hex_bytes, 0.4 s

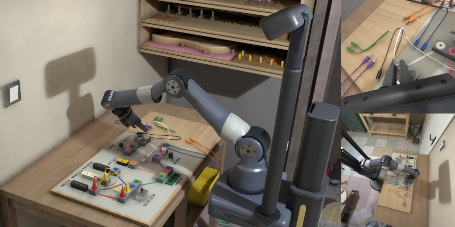R -70 949 1838, 64 71 29, 42 0 -91, 10. Base. Camera 1035, 2 43 90, 100 -5 0

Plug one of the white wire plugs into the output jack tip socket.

7BC818852800800800FFF800800800
